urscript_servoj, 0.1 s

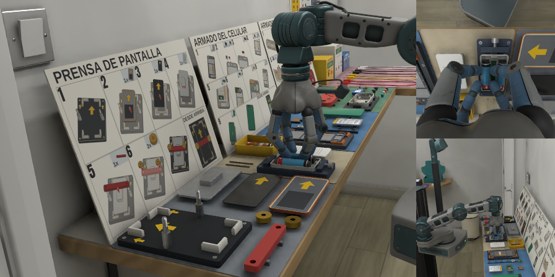R joints 110 -134 62 28 -69 90 25, 417 112 42, 0 0 -100, 37 93 0, 31, tips 0 -25 158, 25 0 157, 0 25 157, -25 0 158. Torso joints 516. Camera -220 836 379, 76 -58 -30, -62 -78 -8
servoj([1.9129, -2.3474, 1.0805, 0.4912, -1.1983, 1.5708, 0.4367])
rq_move(206)
set_thumb([0.000, -0.025, 0.158])
set_index([0.025, 0.000, 0.157])
set_middle([0.000, 0.025, 0.157])
set_ring([-0.025, 0.000, 0.158])
set_torso([0.516])

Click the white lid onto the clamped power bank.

servoj([1.9004, -2.3383, 1.0610, 0.5104, -1.1912, 1.5708, 0.4332])
rq_move(207)
